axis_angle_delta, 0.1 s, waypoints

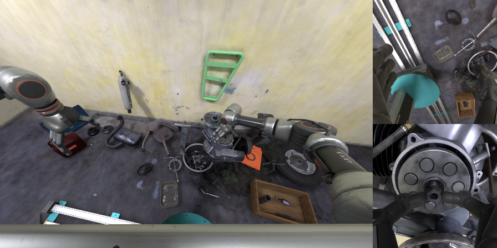R 648 -269 393, 0 0 -100, -37 93 0, 17, tips 0 -20 129, 23 90 138, 0 15 130, -23 90 139. L 420 419 698, 0 0 -100, 84 -54 0, 116, tips 0 67 145, 23 -66 146, 0 -66 147, -23 -66 147. Base. Head 0 49. Camera 128 0 1110, 66 0 -75, 0 -100 0

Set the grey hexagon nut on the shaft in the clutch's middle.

right position: -0.1 0.0 -0.3; rotation: 0.99 -0.14 0.06 0.5; gripper: 0.2; thumb: 0.0 0.2 -0.1; index: 0.0 0.0 0.0; middle: 0.0 -0.5 -0.2; ring: 0.0 0.0 0.0
left position: 0.1 0.0 -0.1; gripper: 11.7; thumb: 0.0 0.0 0.0; index: 0.0 0.0 0.0; ring: 0.0 0.0 0.0
base: 0.0 0.0 0.0
head: 0.3 0.1
